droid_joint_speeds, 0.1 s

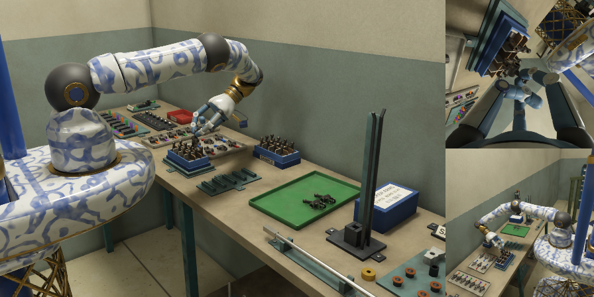R joints 10 79 52 58 -23 104 -151, 456 157 110, -78 10 -61, -62 -14 77, 14, tips 0 27 101, 8 4 144, -9 4 144. Torso joints 523. Base. Camera -178 -898 539, 53 77 -37, 81 -58 -4

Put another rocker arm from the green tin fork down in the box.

[-0.10, 0.08, -0.06, -0.10, -0.06, 0.00, 0.00, 1.00, 0.000, -0.005, -0.011, 0.000, 0.000, 0.000, 0.000, 0.000, 0.000, 0.000, 0.000, 0.000, 0.00]
